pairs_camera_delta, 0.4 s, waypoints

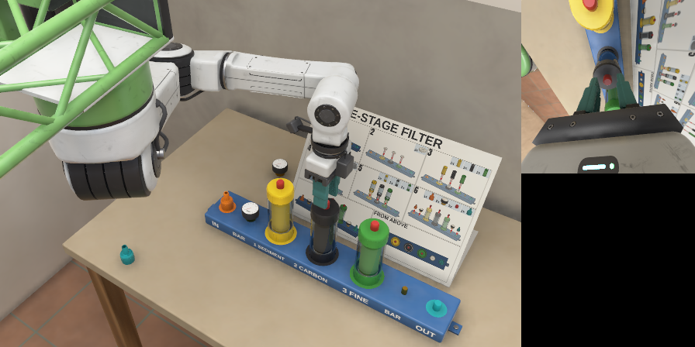R 131 44 1111, 3 74 68, 57 -57 59, 32. Base. Camera 1002, -3 -74 -68

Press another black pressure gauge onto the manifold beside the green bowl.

position x=-40 y=-64 z=+13 rotation rx=-0.1 ry=+0.0 rz=+0.0 grip=+34 | base forward=+0 left=+0 turn_left=+0.0
